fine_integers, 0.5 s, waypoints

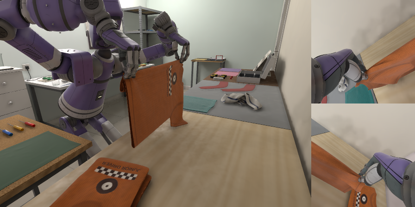R 487 -258 316, 4 0 -100, 100 0 4, 0, tips 16 37 125, 22 50 126, 2 48 124, -12 47 122. L 487 155 316, 3 0 -100, -100 0 -3, 1, tips 15 -35 125, 21 -51 126, 1 -51 125, -13 -47 122. Base. Camera 839 -703 418, -48 81 -34, 87 50 -2
48726,-25849,31564,22024,22023,387,0,1555,3729,12455,2187,5026,12566,221,4785,12390,-1243,4730,12200,48699,15475,31562,-22075,22050,-381,79,1481,-3513,12512,2101,-5104,12587,144,-5080,12527,-1252,-4695,12211,0,0,0

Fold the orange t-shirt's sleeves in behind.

43520,-25806,35688,21860,21870,720,0,2045,7543,10459,1786,2643,11335,492,3997,11907,-1245,4739,12206,43471,15546,35688,-21900,21869,-709,0,2047,-7556,10419,1846,-2572,11279,448,-3930,11872,-1244,-4761,12196,-3,8,0
